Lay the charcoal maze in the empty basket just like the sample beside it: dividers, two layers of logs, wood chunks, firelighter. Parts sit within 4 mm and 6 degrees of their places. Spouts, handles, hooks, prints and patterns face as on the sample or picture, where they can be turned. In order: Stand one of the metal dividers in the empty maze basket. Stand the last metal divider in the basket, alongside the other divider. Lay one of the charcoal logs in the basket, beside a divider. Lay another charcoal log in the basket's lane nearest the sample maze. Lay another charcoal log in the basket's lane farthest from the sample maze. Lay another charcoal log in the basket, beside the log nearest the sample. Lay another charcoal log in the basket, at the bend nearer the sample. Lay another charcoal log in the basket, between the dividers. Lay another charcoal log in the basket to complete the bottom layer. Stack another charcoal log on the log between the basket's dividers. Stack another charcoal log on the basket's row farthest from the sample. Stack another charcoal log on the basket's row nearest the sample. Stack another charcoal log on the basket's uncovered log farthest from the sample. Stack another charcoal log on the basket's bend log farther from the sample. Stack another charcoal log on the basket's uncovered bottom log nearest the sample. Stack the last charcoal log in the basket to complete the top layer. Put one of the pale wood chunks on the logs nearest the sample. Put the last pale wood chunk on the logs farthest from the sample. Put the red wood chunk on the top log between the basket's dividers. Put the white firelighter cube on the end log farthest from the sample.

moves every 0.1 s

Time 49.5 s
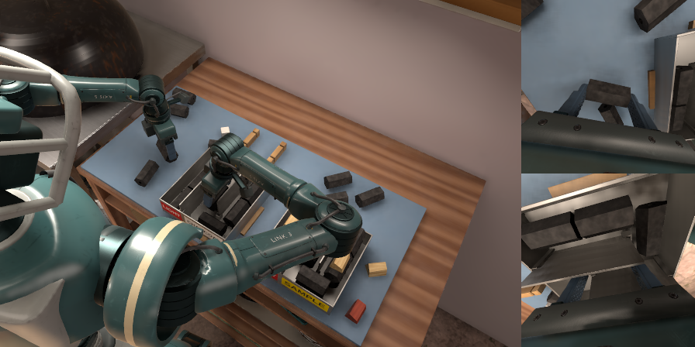C552 R476720402481597513444500417076e537659341 L436718439500600501553501415070e366648417

R513457500499502500511 L522477492500493500500
R526462500499504499500 L525482490500492500500
R539471500500506499500 L527484489500492500500
R547481500500507500500 L528486489500491500500
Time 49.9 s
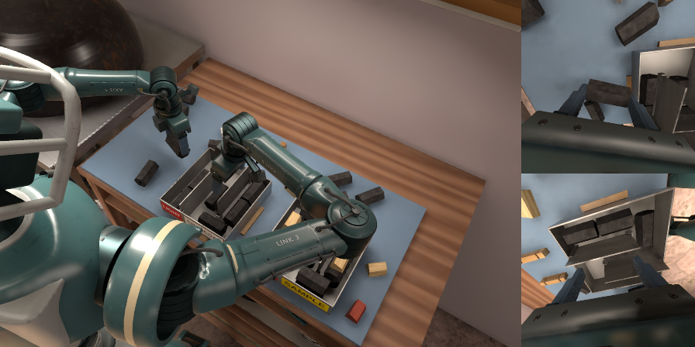C552 R486704402483598513440500420087e541651336 L446709435500600501562501422070e375645417

R551488501499508500500 L529487489500491500500
R552495501499508500500 L529489489500491500500
R552499501500508499500 L529490488500491500500
R551502500500508499500 L530491488500491499500
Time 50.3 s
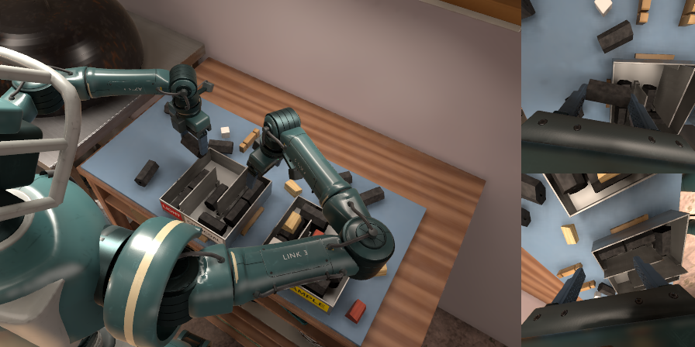C552 R508700403484598515430499428087e545648326 L459704430499600500572501431070e387643413

R551503500500508500500 L530492488500491499500
R552505501500508500500 L530493488500490500500
R552507501500508499500 L529495489500491500500
R552509500500508499500 L523498491500493500500
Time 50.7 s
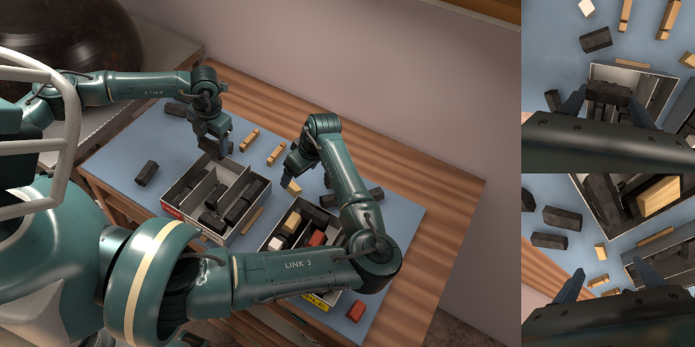C552 R528702403486598516423499436087e547648320 L471702426500600500581500441070e400642408

R552509500500508499500e501497497 L514501494500495500500
R551510501500508500500 L506502497
R551511501500508500500
R549513501500508499500
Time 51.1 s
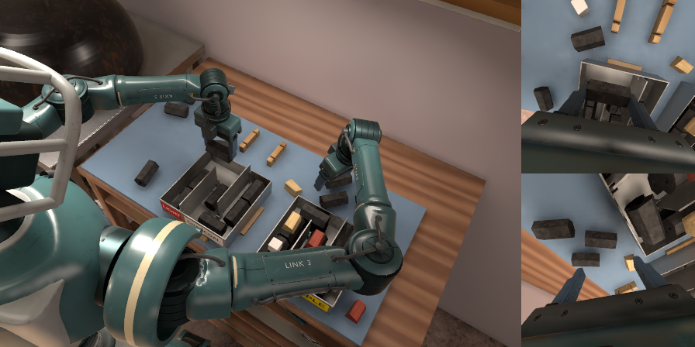C552 R553707403487598518416499447087e546648320 L476702424500600500584500446070e404642405

R550514501500508499500
R549516501500508499500
R546517500500507499500
R534516500500506499500
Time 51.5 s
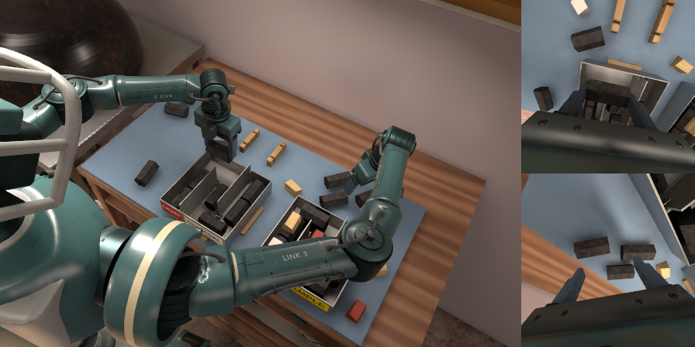C552 R574713404490598519410499457087e544651328 L476702424500600500584500445070e404642405

R521513501
R509507501501501500500 L500499500
hold
hold
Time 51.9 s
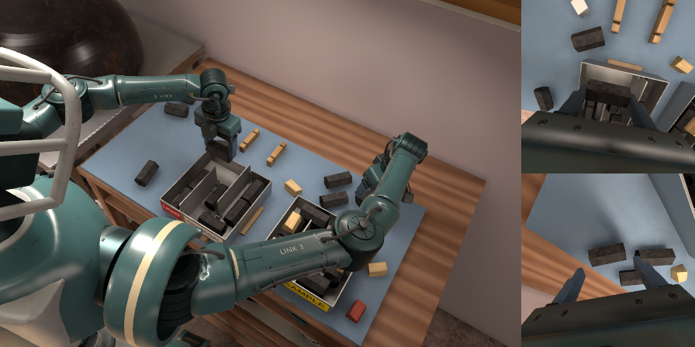C552 R579717404490598520409499460087e543653332 L476702424500600500584500445070e404642405

hold
hold
hold
R500509500 L500512500
R500517500 L500525501
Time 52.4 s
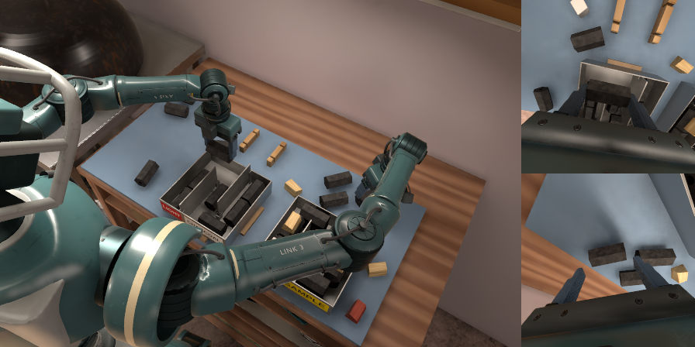C552 R579718404490598520409499460087e542653332 L476703424500600500584500445070e404643405

R500518501 L501535501
R500513500 L501538501
R500508500 L500534500
R500505500500500500479 L499528499
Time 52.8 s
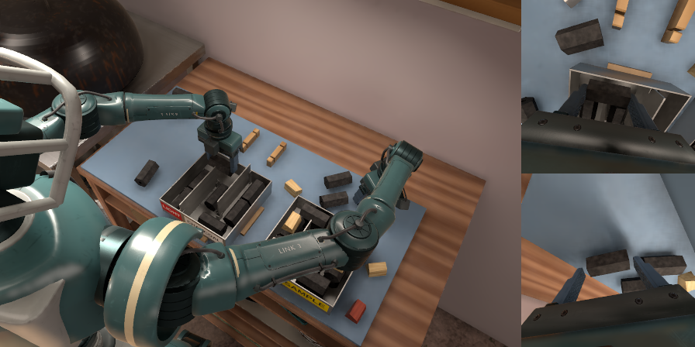C552 R579724404490598520409499460087e541656334 L476719424500600500584500445070e406651403

R500503500 L500519500
R500502500 L500513500
L500508500
L500505500500500500510
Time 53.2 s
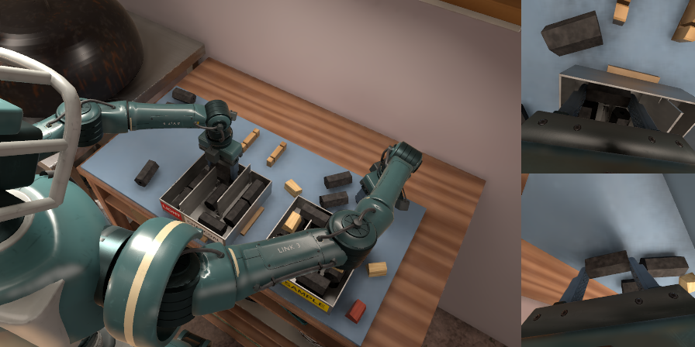C552 R579725404490597520409499460070e541656334 L476725424500600500584500445070e407655401

hold
R500499500500500500495 L500500500
R500489500
R497476500 L500497500
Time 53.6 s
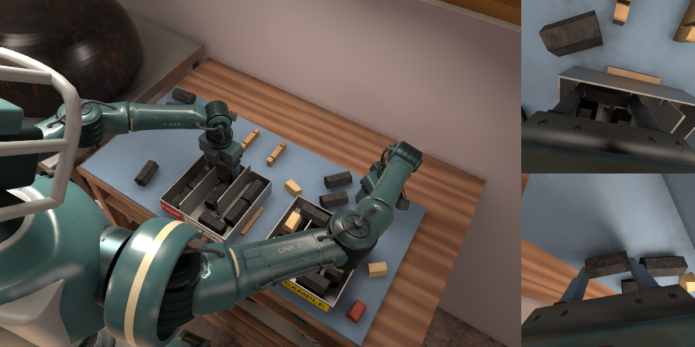C552 R579725404490598520409499460070e541655334 L476726424500600500584500445080e407655401

R483468500500498500500 L500488500
R467467499499495500500 L500478500
R457473499499493500500 L498468503501499500500
R451479500500492500500 L495463508501499500507
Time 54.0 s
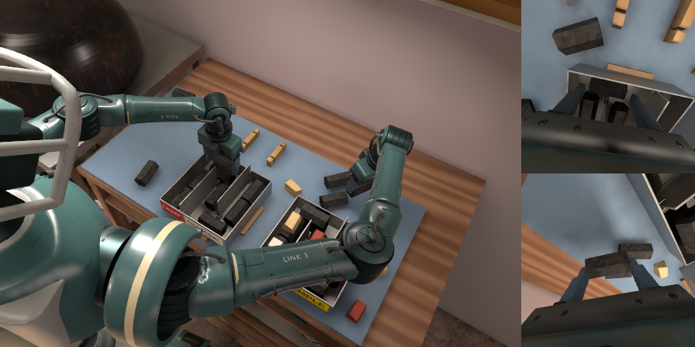C552 R568711404490598518411500454070e545650325 L476717424500600501584501446080e405650403

R448484500500492500500 L487472521503498499500
R447487500500492501500 L479486533505496498500
R447489500500492501500 L475496539506495497500
R447491500499491500500e500496500 L475499541507495497500
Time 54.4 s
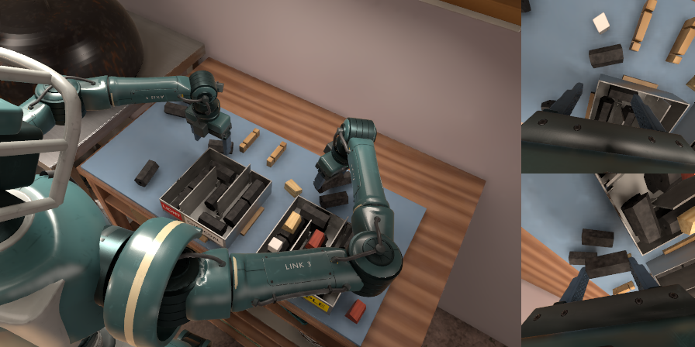C552 R545705403488598517417500444070e547648319 L468709437502600508587502450087e396645409

R447492500499491500500e500495503 L475500540507495498500
R447493500500492501500 L475501540506495498500
R447494500500492501500 L475503540506495497500
R447494500500492501500 L475503541507495497500
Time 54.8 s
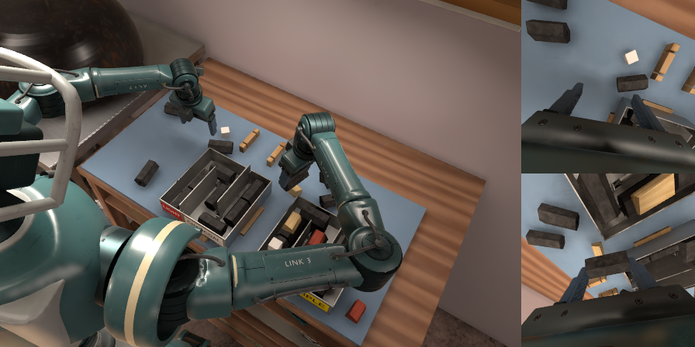C552 R525702403487598515424500435070e546647322 L458710452504599516590503456087e387645413

R447495500500492501500 L475505540506496497500
R447496499500492500500 L475505540506496497500
R446497500500491500500 L475506540507495496500
R447497500500491501500 L475507539506495496500
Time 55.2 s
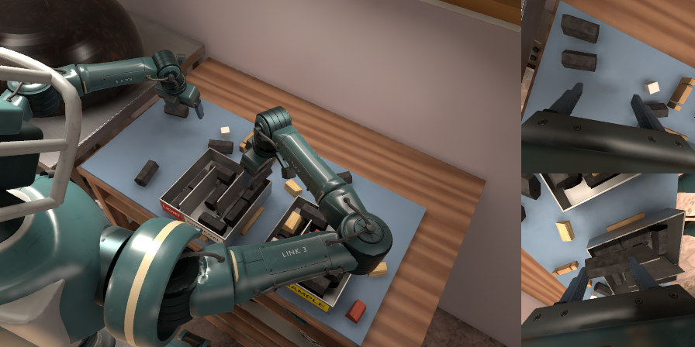C552 R502700403485598514433500426070e544649330 L447711469508596526593503463087e380646415

R447498499500492501500 L476508539506495497500
R449500499500492501500e488503528 L478509537506496497500
R461502500500494500500e489501524 L483510527505497497500
R474502500500496500500 L489510516503498498500
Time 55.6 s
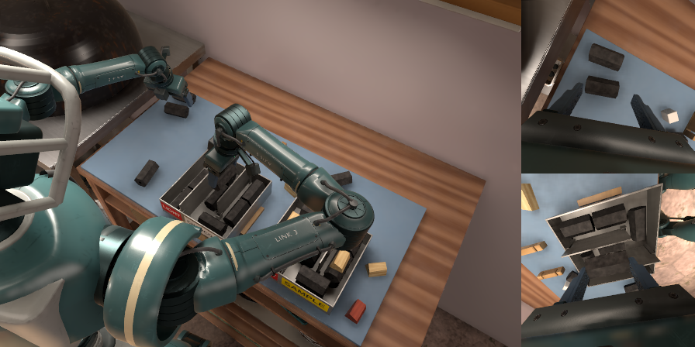C552 R478700402483598511443500418070e539650342 L436716486511593535595501469087e377650415

R488501500 L495506507
R497501500
hold
R500500500
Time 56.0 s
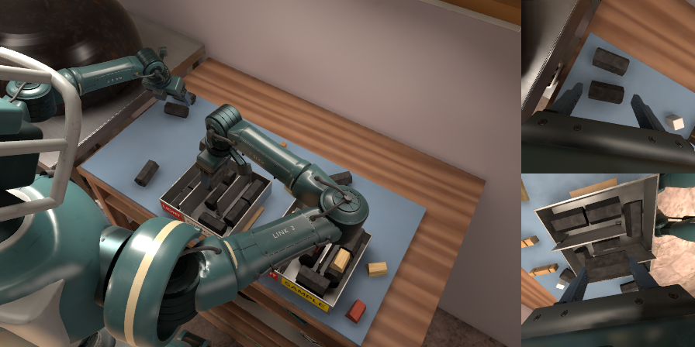C552 R475701402483598511444500417070e538651344 L435717488511593536595500470087e377651415

R500501500 L500502500
R500512500501500501500 L500509500
R500524500 L501516500
R501527500501500501500 L501517500
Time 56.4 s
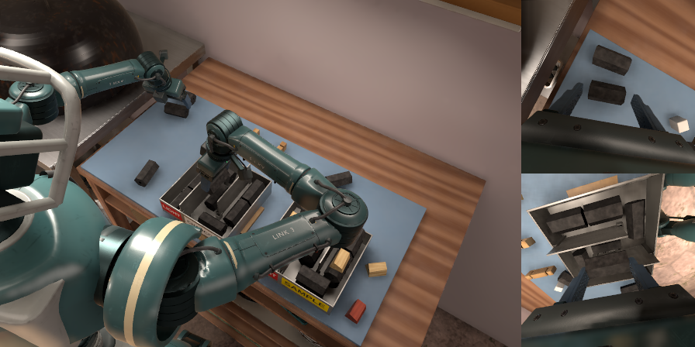C552 R475706402482598512444500417070e538653343 L435721488511593536595501470087e379653415

R500525500 L501514500
R500520499 L500509500
R500514500 L499505500500500500479
R500508500 L500503500
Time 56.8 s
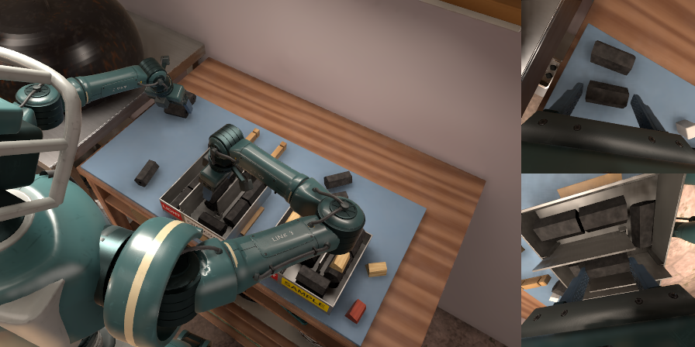C552 R475715402482598512444500417070e537657342 L435725488511593536595501470082e381655414

R500505500500500500510 L500502500
R500502500500500500506
hold
hold
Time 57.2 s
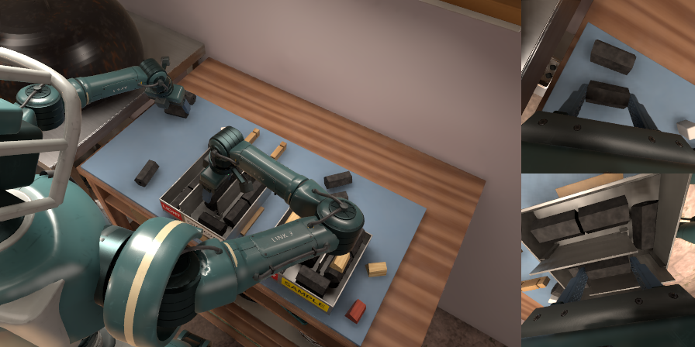C552 R475716402482598512444500417076e537657342 L435726488511593536595501470070e381656414

R500498500 L500499500500499500495
R500489500 L500489499
R502480500 L501477495500498500500
R510475502499502500500 L503474481499492500500
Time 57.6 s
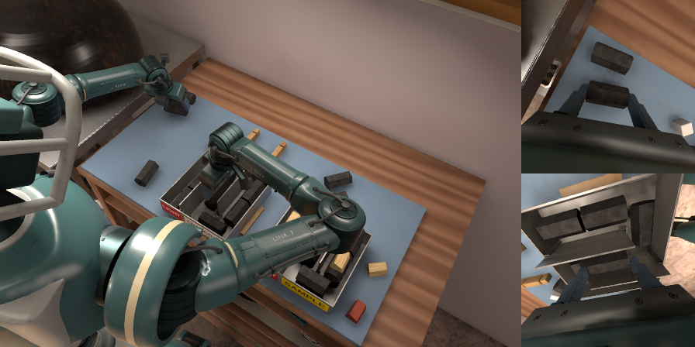C552 R476712402482597512444500417076e538656342 L435721487510593536596501472070e378653415

R521476504498505499511 L505478465497486500500
R534485506497508499500 L506483458496483500500
R541495507496510499500 L506486457497482500500
R545501508496510498500 L507488456497481500500
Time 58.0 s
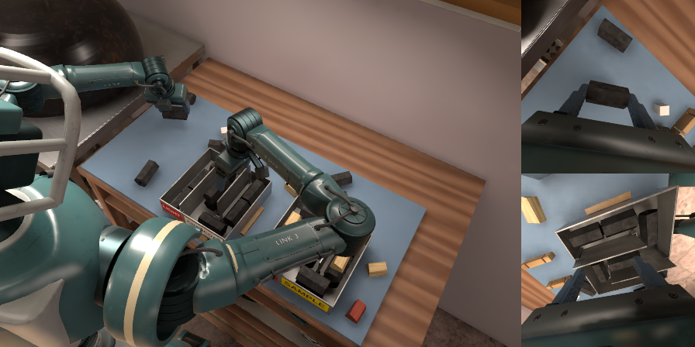C552 R489705405484598510435497424087e540652338 L438713470502594534600499495070e372645417

R544502508497510498500 L507489456497481500500
R544503508497510498500 L507490456498482500500
R544504508497511497500 L507491456498482501500
R544505508497510497500e502495497 L507491457499482501500
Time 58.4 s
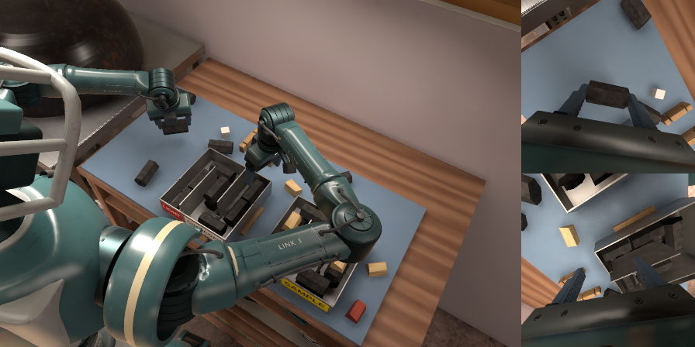C552 R508706408488599507424496435087e542651335 L441709452494595531597499522070e373642417

R544505508497510498500 L507491456499481501500
R544506508497511498500 L507491456499481501500
R544507507498510497500 L507491457500481501500
R544507507498510497500 L507492457501482501500
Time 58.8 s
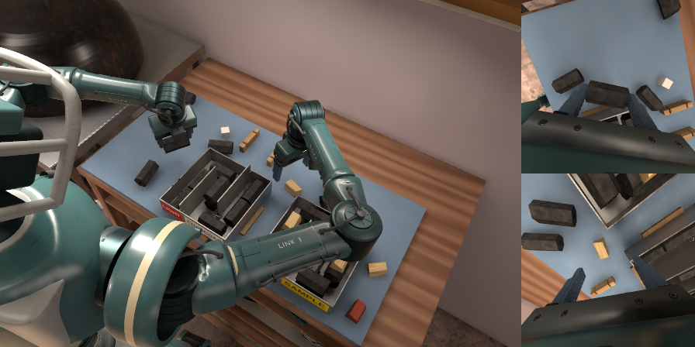C552 R527709412492600505415495447087e542650335 L444705433484595528588500548070e379640416

R544507508498510497500 L506493456501482501500
R543508508498510497500 L506493457501482501500
R544509508498511497500 L507493456501481502500
R544511508498511497500 L507494456502481502500e525492491
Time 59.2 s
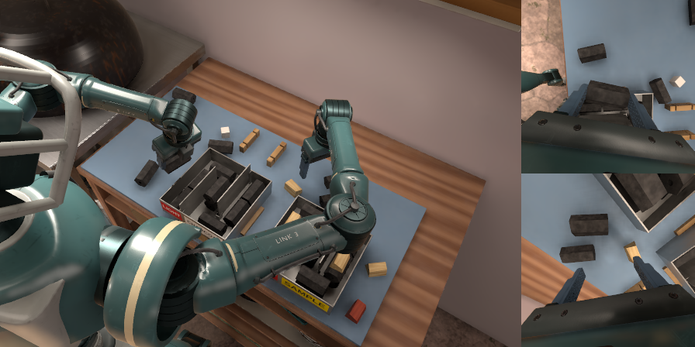C552 R545712415495600502408497461087e540651340 L447702414476594524571501570070e388640413

R541512508498509497500 L507495458502482502500e525485489
R530512505499507497500 L505498468502486501500e520482490
R517511503500504498500 L503501480501491501500
R508506502500502499500 L501500490
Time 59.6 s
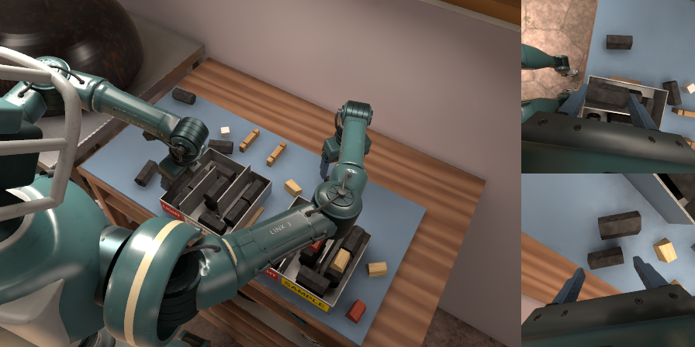C552 R558717417498600500404498471087e535652347 L450701401469593521556500583070e397635409

L500499497500499500500
L500500500
hold
R500501500 L500502500
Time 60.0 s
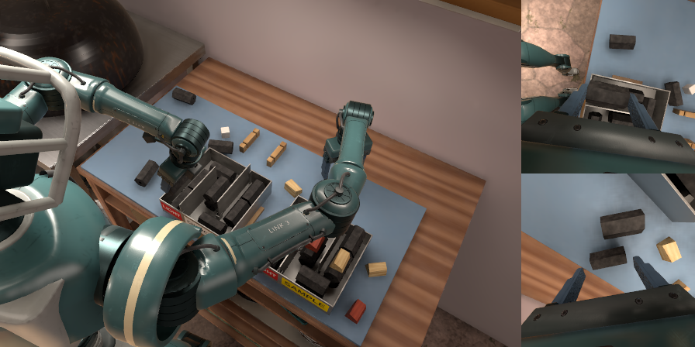C552 R559718418499600500404499472087e535652348 L450701399469593521555500584070e397635409

R500509500 L500512500
R500516500 L500523500
R500518500 L500527500
R500514500 L500525500
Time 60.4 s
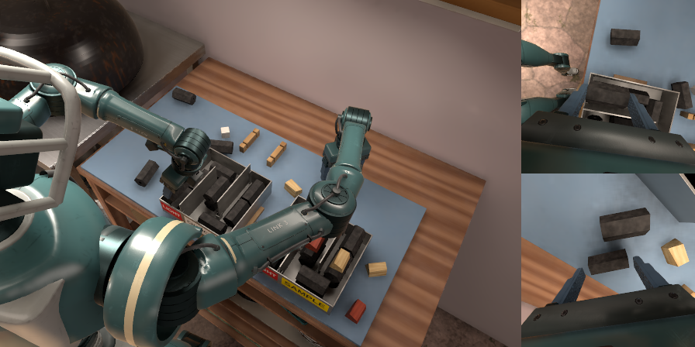C552 R559723418499600500404499472087e534655349 L450709399469593521555500584070e398639409

R499509500 L500520500
R499505500500500500479 L500514500
R500503500 L500508500
L500504500500500500510
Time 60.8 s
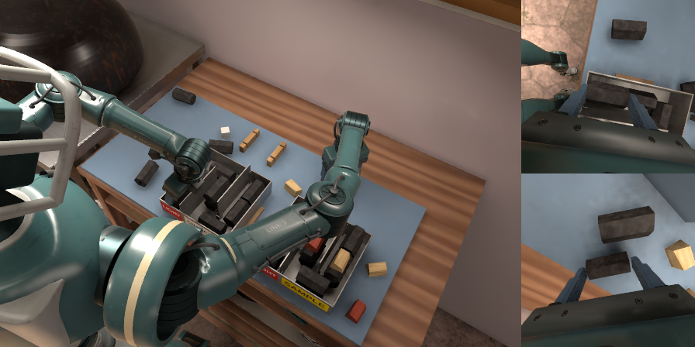C552 R559726418499600500404499472081e533656349 L450715399469593521555500584070e399643408

R500501500
hold
hold
R500498500500500500495 L500498500
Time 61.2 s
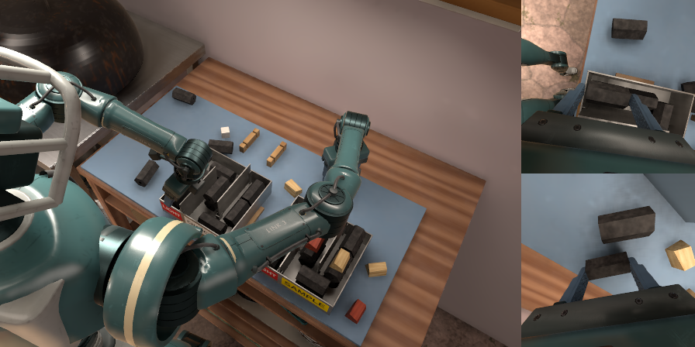C552 R559726418499600500404499472070e533656350 L450716399469593521555500584080e399643408

R499488500 L500490500
R495476499500498500500 L499482501500500499500
R479471496500493500500 L494476505499499498500
R462472493500487500500 L488476510498497496507
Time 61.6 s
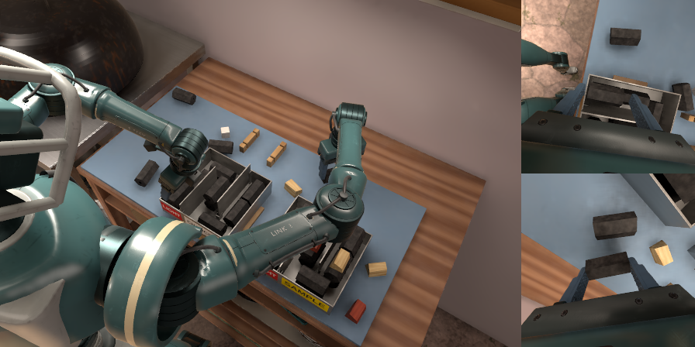C552 R553716417499600500406499465070e536652346 L448708401471594520554499584080e396639410

R452476490500484500500 L480486517497496493500
R449479489500483500500 L475498523496495491500
R448482490499483501500 L472507525495495490500
R447484490499483501500 L473510524494495490500
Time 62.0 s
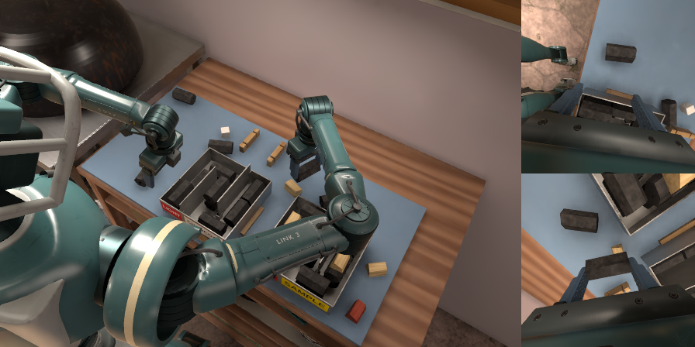C552 R531708412500600500418500443070e541649338 L437708410483598512547498588087e378638416

R447485490499483501500 L473512524495494491500
R447486490500483501500 L474513523495494491500
R447487490500482501500 L474516522495495491500
R449489491500483500500e496496510 L476518521495495492500
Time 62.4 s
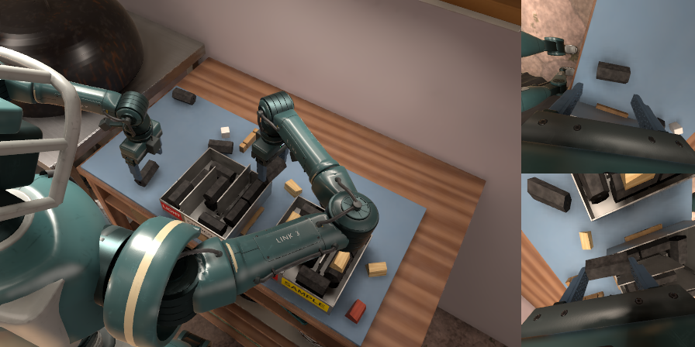C552 R509702408500600500436500424070e541648339 L426714420496600504540498592087e357642418

R460494492499487500500e495495512 L483517515496496495500
R473499495499491500500e497499507 L491513509498498497500
R488501498 L497507504
R497500499
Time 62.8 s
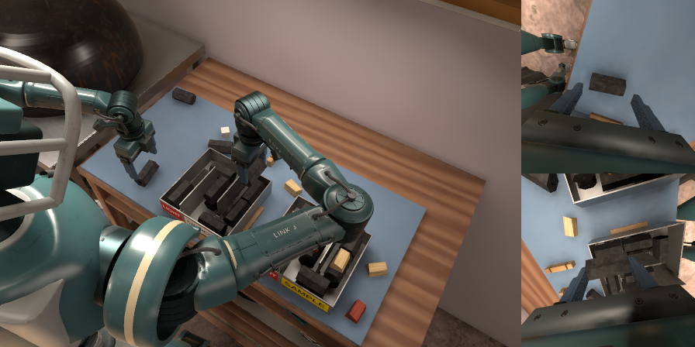C552 R499701406500600500444500417070e539647343 L422718423500600501537499593087e350646417

L500501500
hold
R500502501 L500502499
R500513500 L500508499
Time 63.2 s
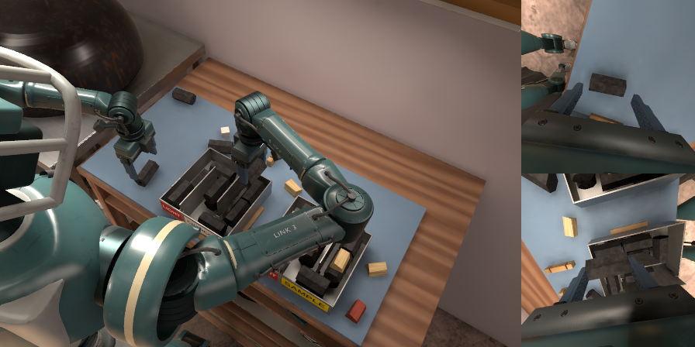C552 R499702406500600500444500417070e539647343 L422719423500600501537499593087e350646417

R500524500 L500516499
R500527500 L500517500
R500525500 L500514500
R500520499 L500510500
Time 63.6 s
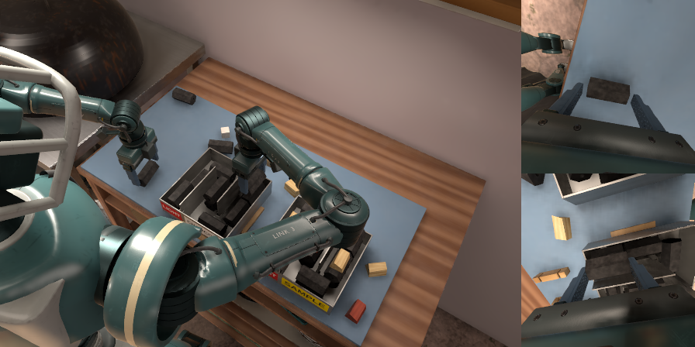C552 R499713406500600499444499417070e538652342 L422726423500600501537500593087e350649416

R500514500 L500506500500500500479
R500508500
R500505500500500500510 L500501500
hold
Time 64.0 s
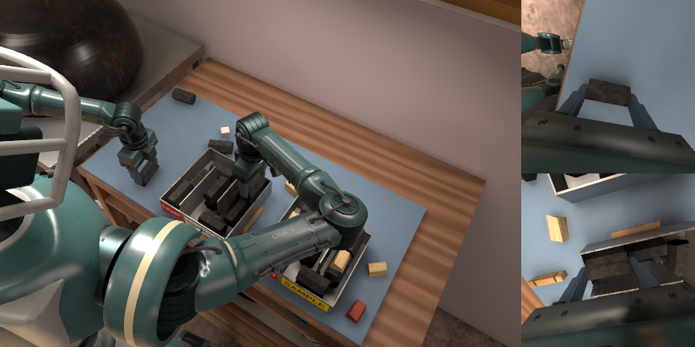C552 R499716406500600499444500417076e538653342 L422727423500600501537500593070e351650416

R501500500
hold
R500498500 L500499500500500500495
R500491500 L500490500
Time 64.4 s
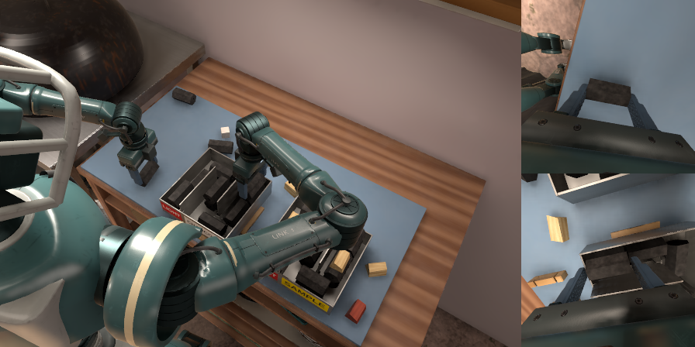C552 R499716406500600499444500417080e538653342 L422727423500600501537500593070e351650416

R501482500 L503478500
R505475501 L516471498500502500500
R511472502 L529469495500504500500
R522478505 L538471494500505500500
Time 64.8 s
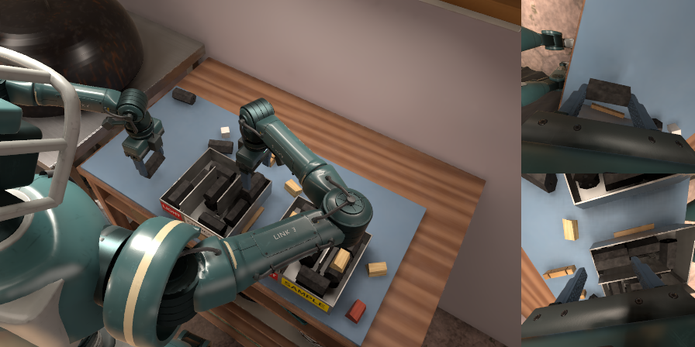C552 R503705406500600500444500417080e539649342 L430714422500600501541499591070e355645417

R532487507 L541476494500506500500
R536494507 L543479494500506500500
R537497507 L544480493500506500500
R537499508 L545482493500507499500
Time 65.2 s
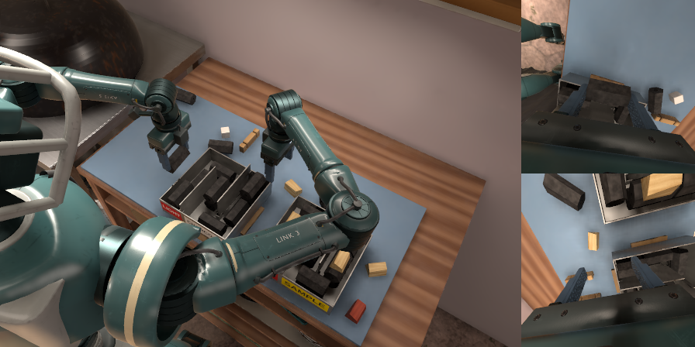C552 R518702410499600499444499417080e541647339 L449705419499600500549500587070e373642417

R536501508 L543485493500506499500
R527503506 L534491494500504500500
R517504503 L522497496500503500500
R507503502 L510499499
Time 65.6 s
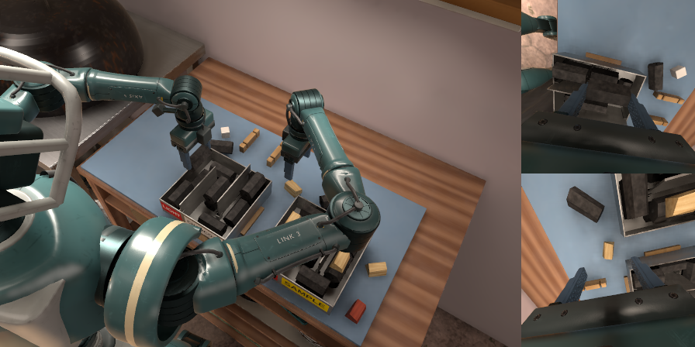C552 R528703412499600499444499417080e541647338 L462702417499600500554500584070e387640413

R502501501 L503500500
hold
hold
R500498500500501500500 L500512500
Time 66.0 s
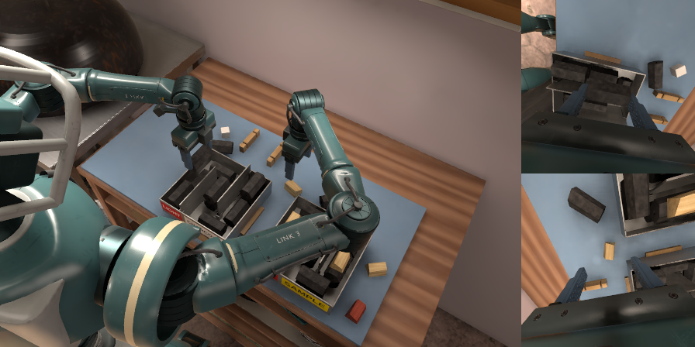C552 R528704412499600500444499417080e541647338 L463702417500600500554500584070e388640413

R500495500500503500500 L500524500500501500500
R500491500500506500500 L500528500
R500489500500507500500 L500525500
R500489500500507500500 L499519500
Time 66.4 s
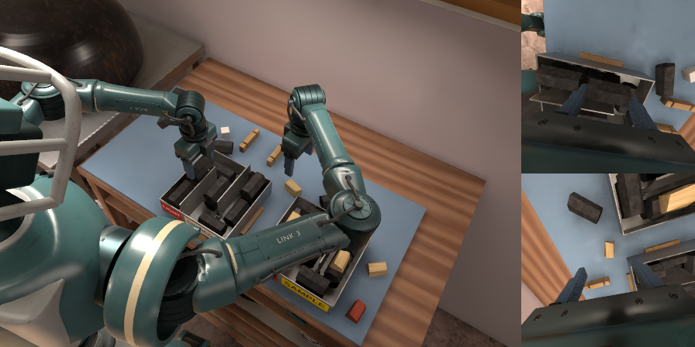C552 R528700412499600500437499422080e541646338 L462714417500600500555500584070e389646413

R499491500500507500500 L500514500
R499494500500506500500 L500508500
R500497500500504500500 L500505500500500500510
L500502500500500500504
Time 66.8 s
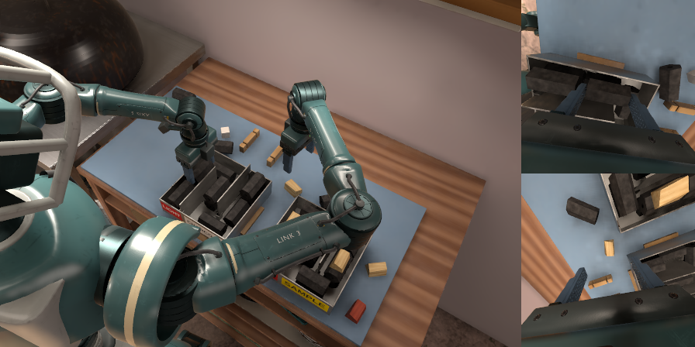C552 R528698412499600500431499427080e541645339 L462717417500600500555500584079e389648412

L500500500
R500500500
L500499500
L500497500495500503500
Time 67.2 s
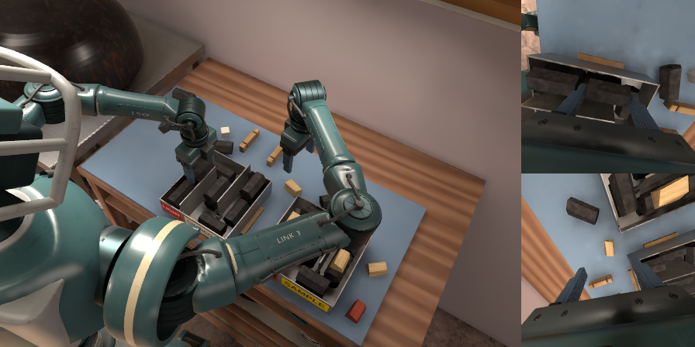C552 R528697412499600500431499427080e541645339 L462717417499600500555501583074e389648412

L500495500490500507500
L499494499488500509500
L499493498488500508500
L497495496492500505500
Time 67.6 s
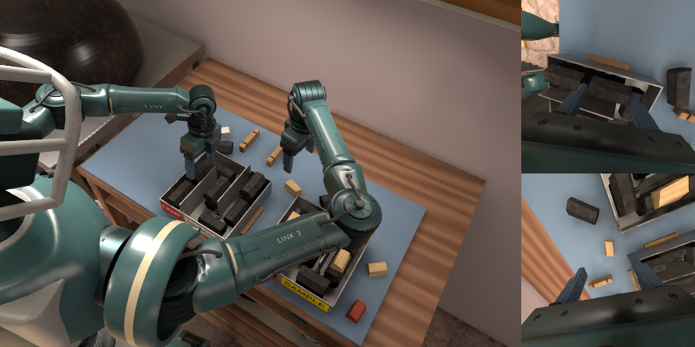C552 R528698412499600500432499427080e541645338 L462714417488598482554521582074e396649409

L496498494
L496499495
L498496497
L499487499
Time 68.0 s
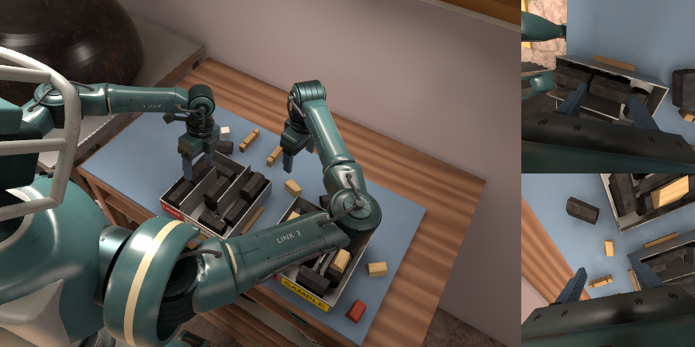C552 R528698412499600500432499427080e541645339 L461713415487597481554522581074e395649409

L498479501
L488476509501504498500
L477479518501509497500
L468489525501513496500
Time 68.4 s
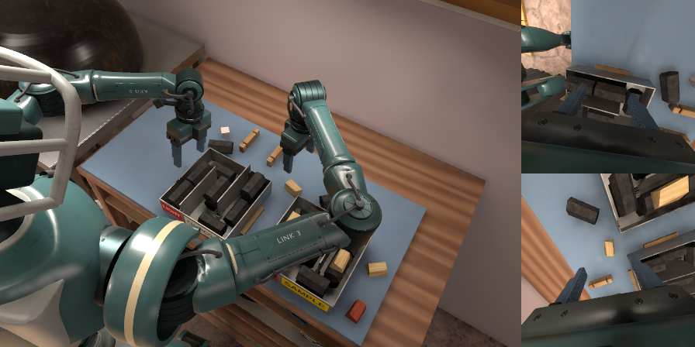C552 R528697412499600500432499427080e541645338 L454703420489598484561519577074e389644413

L463498528502514495500
L462504528502515496500
L461507529502515496500
L462509529502515496500
